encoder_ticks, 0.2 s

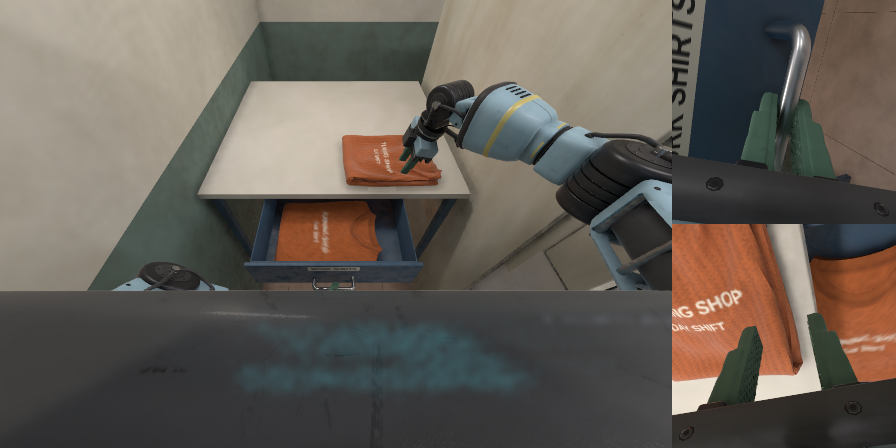R joints 90 28 -85 61 -95 71 -58, 630 -202 270, 19 19 -96, -98 2 -19, 36. L joints 54 16 -119 97 -25 -77 31, 338 2 37, 81 -25 -53, -55 0 -84, 12. Torso joints 511. Base. Head 0 54. Camera 95 -1 713, 58 0 -81, 0 -100 0
3068,2365,1086,2738,972,2859,1390,36,2666,2226,690,3157,1762,1173,2400,12,511,0,0,2048,2048,2667

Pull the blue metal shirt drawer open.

3068,2366,1086,2740,972,2860,1392,36,2652,2227,677,3174,1751,1150,2398,0,511,0,0,2048,2049,2667
